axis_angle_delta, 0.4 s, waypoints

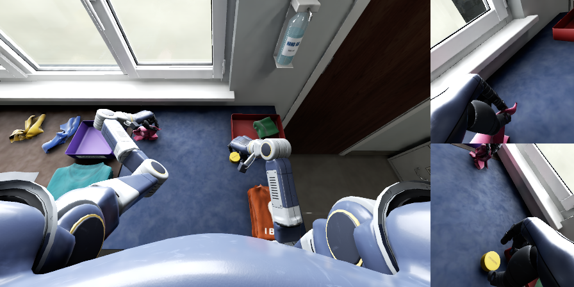R 388 -93 162, 0 0 -100, 76 65 0, 34, tips 15 13 125, 15 80 125, 6 43 75, -10 40 66, -21 39 60. L 563 304 129, 1 -26 -97, -90 41 -12, 0, tips 14 -38 124, 17 -51 126, 7 -45 63, -10 -43 56, -22 -42 51. Base. Head 0 60. Camera 100 1 777, 50 0 -87, 0 -100 0

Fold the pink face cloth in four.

right gripper: 3.4; thumb: 0.0 0.0 0.0; index: 0.0 0.0 0.0; middle: 0.0 0.0 0.0; ring: 0.0 0.0 0.0; little: 0.0 0.0 0.0
left position: -2.2 -2.7 7.0; rotation: -0.80 0.03 -0.60 13.2; gripper: 0.0; thumb: 0.7 -4.2 -2.6; index: 1.0 4.2 -3.0; middle: 0.0 0.1 0.1; ring: 0.0 0.0 0.0; little: 0.1 0.1 0.1
base: 0.0 0.0 0.0
